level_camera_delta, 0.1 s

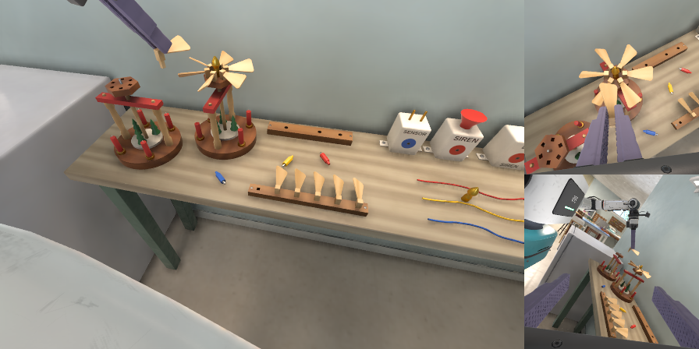R 360 203 41, -87 7 48, 41 -43 80, 128. L -187 166 466, 32 83 46, 83 -1 -56, 11. Base. Head 24 49. Camera 466, 0 75 66, 100 0 0

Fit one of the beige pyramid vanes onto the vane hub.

R500499500 L456492530500507501490 B500500500
